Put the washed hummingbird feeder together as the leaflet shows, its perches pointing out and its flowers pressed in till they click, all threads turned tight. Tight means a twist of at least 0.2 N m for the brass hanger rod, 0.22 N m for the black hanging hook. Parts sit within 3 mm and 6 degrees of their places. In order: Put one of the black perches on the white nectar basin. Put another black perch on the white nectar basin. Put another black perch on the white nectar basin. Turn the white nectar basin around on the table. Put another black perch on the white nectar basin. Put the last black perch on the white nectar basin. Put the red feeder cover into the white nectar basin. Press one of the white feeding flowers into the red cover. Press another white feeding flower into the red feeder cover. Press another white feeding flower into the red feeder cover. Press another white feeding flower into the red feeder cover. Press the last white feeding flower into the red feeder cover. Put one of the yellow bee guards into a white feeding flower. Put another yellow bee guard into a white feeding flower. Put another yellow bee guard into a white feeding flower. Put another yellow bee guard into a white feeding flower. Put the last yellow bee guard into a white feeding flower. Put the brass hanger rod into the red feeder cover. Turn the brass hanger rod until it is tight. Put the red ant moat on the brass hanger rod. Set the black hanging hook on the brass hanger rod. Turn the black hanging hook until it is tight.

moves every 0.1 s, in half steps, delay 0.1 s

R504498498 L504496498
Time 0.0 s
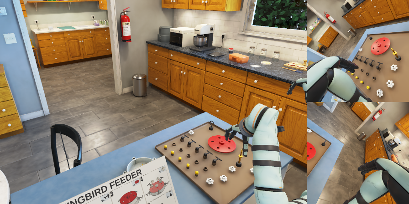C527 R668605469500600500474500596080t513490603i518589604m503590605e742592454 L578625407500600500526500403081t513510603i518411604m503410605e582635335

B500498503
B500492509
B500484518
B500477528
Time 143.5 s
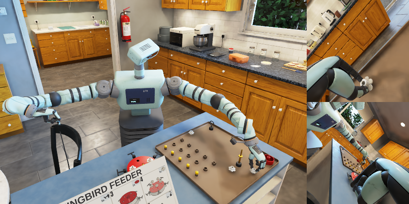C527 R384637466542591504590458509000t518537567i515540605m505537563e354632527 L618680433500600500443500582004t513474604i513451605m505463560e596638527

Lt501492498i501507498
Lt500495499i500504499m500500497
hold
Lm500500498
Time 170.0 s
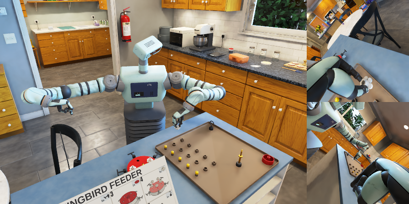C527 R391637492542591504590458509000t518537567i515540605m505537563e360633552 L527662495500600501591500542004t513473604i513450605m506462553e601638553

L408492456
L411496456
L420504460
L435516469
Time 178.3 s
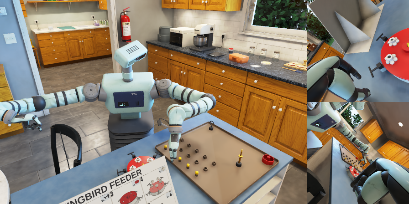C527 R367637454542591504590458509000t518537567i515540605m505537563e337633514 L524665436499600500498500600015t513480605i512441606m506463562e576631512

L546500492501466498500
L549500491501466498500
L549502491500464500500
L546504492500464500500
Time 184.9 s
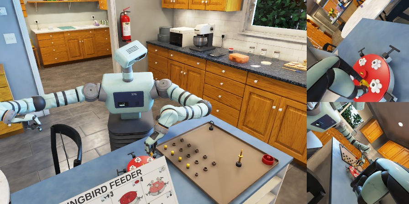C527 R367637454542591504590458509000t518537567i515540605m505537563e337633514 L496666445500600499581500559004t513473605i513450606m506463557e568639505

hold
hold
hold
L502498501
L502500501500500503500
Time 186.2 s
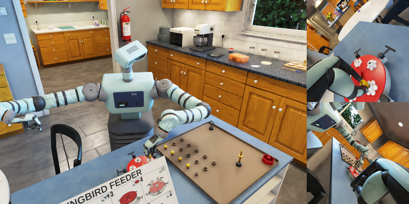C527 R367637454542591504590458509000t518537567i515540605m505537563e337633514 L496669445497600502581502558004t513473605i513450606m506463557e569642505

L500504503
L500506503
L500508503
L503508502
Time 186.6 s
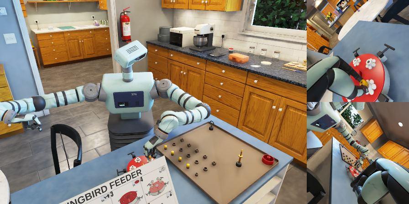C527 R367637454542591504590458509000t518537567i515540605m505537563e337633514 L496671445497600502581502558004t513473605i513450606m506463557e569643506

L503506502
L502504501
L500502503
Li501506498
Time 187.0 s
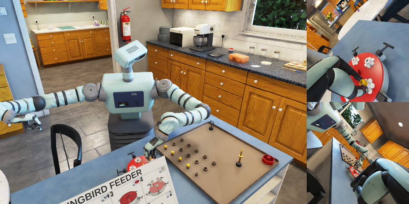C527 R367637454542591504590458509000t518537567i515540605m505537563e337633514 L496673445497600502581502558004t512473605i513451606m506463557e569643506

Lt501493498i501507497m500500499
hold
Lt501491497i501508497m500500498
Lt501493498i501506498
Lt500498500i500502500m499500500
L502496501t500501500i500499500m500500501
Lt500502500i500499500
L500494503t500502500i500498500
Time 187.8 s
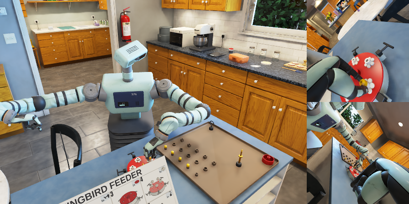C527 R367637454542591504590458509000t518537567i515540605m505537563e337633514 L496673445497600502581502558005t512474605i513450606m506463556e569643506

L502482504t500503500i500498500
L503470502t500505500i499494500m500500501
L510468503500488500500i499493500m500501503
L519472502500476500500m500501503
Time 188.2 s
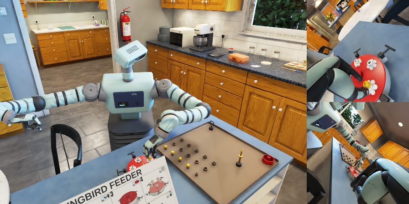C527 R367637454542591504590458509000t518537567i515540605m505537563e337633514 L496668445497600502579501561012t512479605i513445606m506463557e569640506

L527480500500470500500t501501500m500501503
L534488501500466500500i500499500m499501503
L537492500498466499500m499500502
L537494500498466499500m500500502
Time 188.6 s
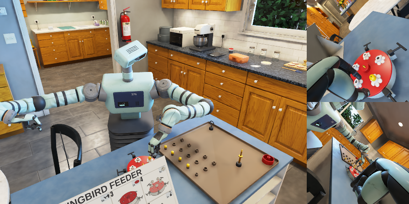C527 R367637454542591504590457509000t518537567i515540605m505537563e337633514 L503665444497600501562501579014t513480605i512442606m505464561e574636510

L536496499500464500500m500499501
L536496499500464500500m500499501
L536496499501466498500
L537496500501466498500
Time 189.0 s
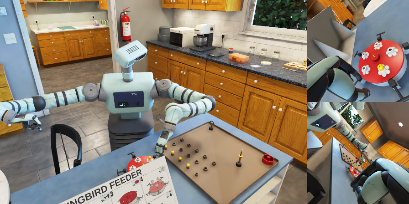C527 R367637454542591504590457509000t518537567i515540605m505537563e337633514 L511665444497600500538501593015t513480605i512442606m505464562e577633513

L536496499498466499500
L537498500498464499500
L537500500501464498500
L536498499501466498500
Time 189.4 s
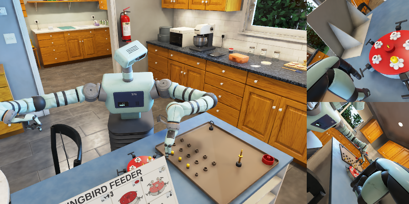C527 R367637454542591504590458509000t518537567i515540605m505537563e337633514 L519665443498600499511501599015t513480605i512442606m505463562e579630515

L536500499500466500500
L536500499500466500500
L536500499501466498500
L536500499501464498500
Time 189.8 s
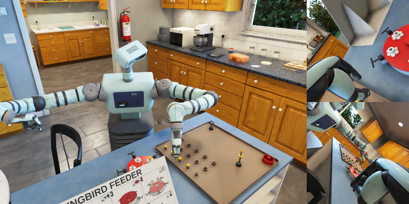C527 R367637454542591504590458509000t518537567i515540605m505537563e337633514 L527666442498600500485500599015t513480605i512442606m505463562e580628516

L536502499500464497500
L534504501500466497500
L534504501500466500500
L534506501500464500500
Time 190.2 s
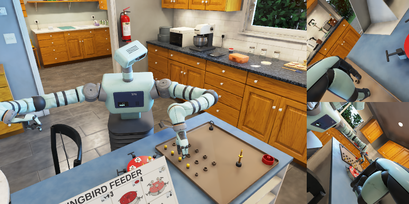C527 R367637454542591504590458509000t518537567i515540605m505537563e337633514 L535667442499600499456500590015t513480605i512442606m505463562e580627516

L533510499501464498500
L531514498501466498500
L526520499500466500500
L519522502500468500500
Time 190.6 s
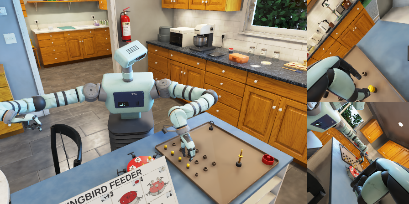C527 R367637454542591504590458509000t518537567i515540605m505537563e337633514 L541671441499600500436500577015t513480605i512442606m505463562e578627515

L510514503501480498500
hold
hold
hold
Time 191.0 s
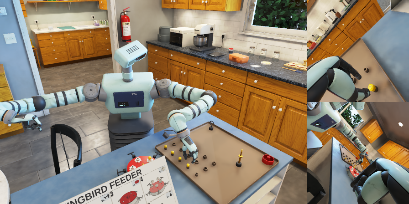C527 R367637454542591504590458509000t518537567i515540605m505537563e337633514 L542673441500600501429500571015t513480605i512442606m505463562e577627513

L500514503
L500532503
L500534503
L502526501497500500500
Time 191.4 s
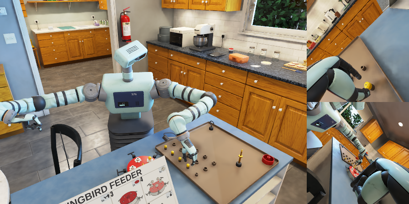C527 R367637454542591504590458509000t518537567i515540605m505537563e337633514 L542679441500600501429500571015t513480605i512442606m505463562e577630513

L500512503
hold
hold
L502498501
Lt500497500i500504500
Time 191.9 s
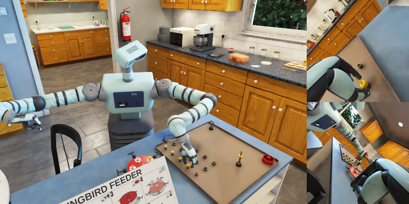C527 R367637454542591504590458509000t518537567i515540605m505537563e337633514 L542681441500600499429501571015t513480605i512442606m505463562e577631513

Lt500494500i500506500
Li501506500
Lt500495500i501507500
Lt500495500i501506500
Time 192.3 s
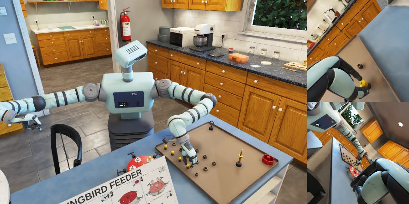C527 R367637454542591504590458509000t518537567i515540605m505537563e337633514 L542681441500600499429500571007t513475605i513447606m505463562e577631513

Lt500501500i501506500
Lt500498499i500503499
Lt501493498i501507498m500500499
Lt501488497i501509497m500500497
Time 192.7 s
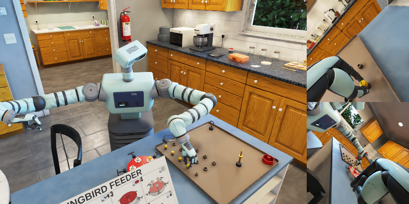C527 R367637454542591504590458509000t518537567i515540605m505537563e337633514 L542681441500600499429501571005t513475605i514451606m505463562e577631513

Li501508497
Li501510496m500500497
Lm500500497
hold
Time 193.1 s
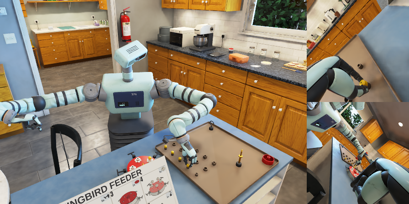C527 R367637454542591504590458509000t518537567i515540605m505537563e337633514 L542681441500600499429500571003t513473605i513452606m505463559e577631513

Lt500493498i501506498m500500497
Lt500495499i500504499
L500494503i501504499
L500482503t501494499m500500501
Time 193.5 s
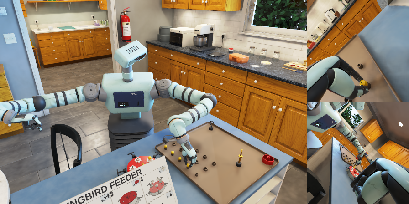C527 R367637454542591504590458509000t518537567i515540605m505537563e337633514 L542681441500600499429500571004t513474605i513451606m505463556e577631513

L500466503i501505498
L493452500500504500500
L480444497500510500500
L450444490500516500500
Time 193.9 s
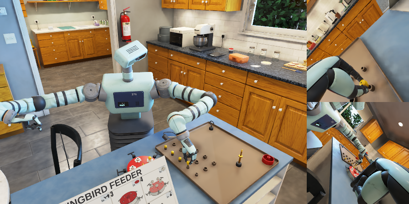C527 R367637454542591504590458509000t518537567i515540605m505537563e337633514 L541673441500600499431501573004t513473605i513451605m505463557e577627513

L422450481502520501500
L404464478502520501500
L400478478500520500500
L398486476500522500500t501493498i501507498
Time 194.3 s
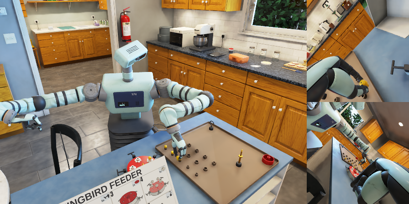C527 R367637454542591504590458509000t518537567i515540605m505537563e337633514 L523664436500600500442500582004t513473605i513451605m505463557e566624502

L401494479500522500500t501492498m500500499
L416508482497518500500i501508498m500500498
L437518488497514500500t501491497i501509497
L468514496499508502500t501490497i501510497m500500498
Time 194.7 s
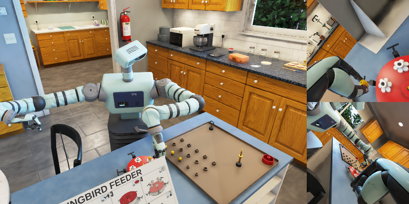C527 R367637454542591504590458509000t518537567i515540605m505537563e337633514 L503665431501600500455500589003t513473605i513451606m505463556e553627494

L493502500t501491497i501509497m500499498
Lt501492498i501508498
Lt501495499i501505499m500500501
L502498504
